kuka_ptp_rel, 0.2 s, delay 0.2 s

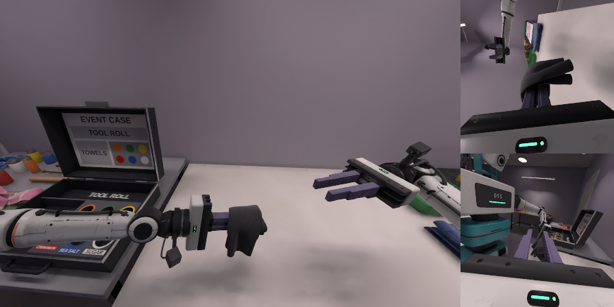R joints 61 40 -48 65 -28 101 -81, 456 -137 1152, -43 90 0, 90 43 0, 28. L joints 68 62 -96 124 95 1 76, 443 25 1017, 41 -88 -24, -32 11 -94, 4. Torso joints 399. Base. Head 12 30. Camera 158 19 1393, 85 18 -50, 21 -98 0

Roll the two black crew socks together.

L: PTP_REL {A1 -0.78, A2 -0.20, A3 0.85, A4 -0.20, A5 1.07, A6 -0.47, A7 1.25}
L: GRIP(0.5)
